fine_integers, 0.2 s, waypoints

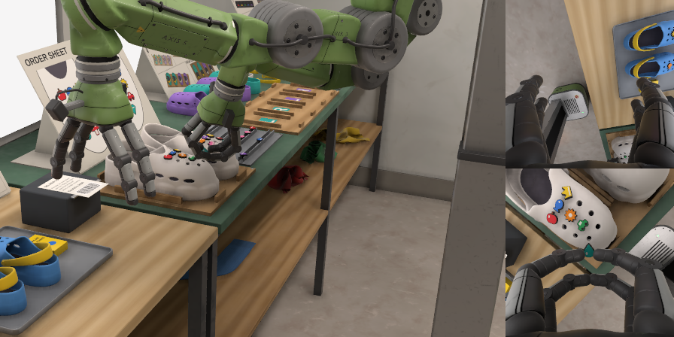R 435 135 105, 30 -7 -95, -76 -62 -20, 9, tips 19 -13 131, 18 12 132, -18 6 128, -18 -6 128. L 414 594 227, 0 0 -100, 97 -26 0, 126, tips 18 74 147, 18 -74 147, -18 -74 147, -18 74 147. Base. Camera -87 1448 626, 28 -89 -36, -95 -32 4
43498,13533,10503,-27211,13385,-4625,942,1896,-1313,13085,1842,1229,13150,-1842,623,12842,-1842,-599,12831,41422,59405,22714,24926,19066,-45,12610,1842,7400,14657,1842,-7408,14654,-1842,-7408,14654,-1842,7408,14653,0,0,0

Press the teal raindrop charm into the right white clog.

43521,13408,10505,-27197,13351,-4590,0,1875,-541,12591,1742,224,12552,-1842,220,12634,-1842,-196,12623,41403,59347,22734,24925,19067,-50,12610,1842,7401,14657,1842,-7408,14653,-1842,-7408,14653,-1842,7409,14653,-8,-9,0
